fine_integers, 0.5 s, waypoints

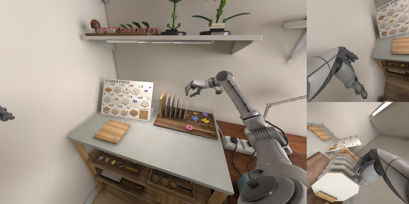R 639 -584 212, 44 7 -90, 69 61 39, 13, tips 16 36 133, 25 65 135, 7 66 135, -11 44 71. L 603 298 305, 0 0 -100, -100 0 0, 104, tips 9 10 133, 25 -112 135, 6 -113 135, -11 -113 131. Base. Head -27 30. Camera 136 -42 558, 77 -39 -51, -45 -89 0
63898,-58399,21233,11929,24717,3704,1261,1628,3638,13345,2537,6463,13484,684,6574,13459,-1065,4364,7050,60255,29791,30527,-22205,22213,62,10370,877,991,13309,2490,-11246,13484,648,-11255,13531,-1139,-11326,13128,0,0,0,-4666,5279

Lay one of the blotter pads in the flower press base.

65762,-58806,19411,11097,24707,4115,1671,1542,3409,13421,2521,6687,13543,657,6708,13521,-1087,4372,7217,60223,29834,30532,-22212,22218,51,10370,877,991,13309,2492,-11246,13485,647,-11255,13531,-1140,-11326,13128,39,25,6,-4666,5279
